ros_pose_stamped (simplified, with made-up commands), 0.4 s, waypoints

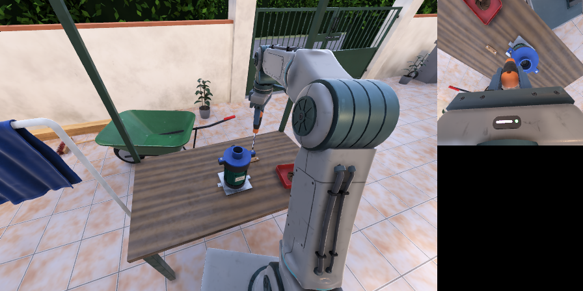R 572 66 396, 1 -3 -100, -92 40 -2, 31. Base. Head 7 42. Camera 6 160 750, 73 9 -67, 12 -99 0
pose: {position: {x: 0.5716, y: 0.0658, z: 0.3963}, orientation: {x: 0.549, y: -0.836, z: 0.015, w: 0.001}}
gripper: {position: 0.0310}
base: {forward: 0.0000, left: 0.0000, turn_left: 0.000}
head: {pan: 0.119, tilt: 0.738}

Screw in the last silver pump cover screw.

pose: {position: {x: 0.5679, y: 0.0668, z: 0.3962}, orientation: {x: 0.877, y: -0.480, z: 0.021, w: -0.003}}
gripper: {position: 0.0000}
head: {pan: 0.116, tilt: 0.738}
